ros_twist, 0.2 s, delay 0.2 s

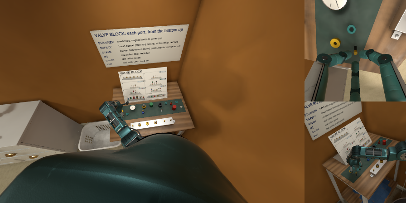R 357 405 71, 0 0 -100, -97 -23 0, 20, tips 0 -18 152, 16 9 153, -16 9 152. Base. Head 20 57. Camera 96 24 844, 51 18 -84, 34 -94 0

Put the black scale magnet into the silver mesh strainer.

twist: {linear: {x: -0.005, y: -0.001, z: -0.060}, angular: {x: 0.00, y: 0.00, z: 0.00}}
gripper: {position: 0.014}
thumb: {thumb_x: 0.000, thumb_y: 0.023, thumb_z: 0.000}
index: {index_x: -0.021, index_y: -0.014, index_z: -0.001}
middle: {middle_x: 0.016, middle_y: -0.009, middle_z: -0.001}
cmd_vel: {linear: {x: 0.000, y: 0.000}, angular: {z: 0.00}}
head: {pan: 0.00, tilt: 0.00}
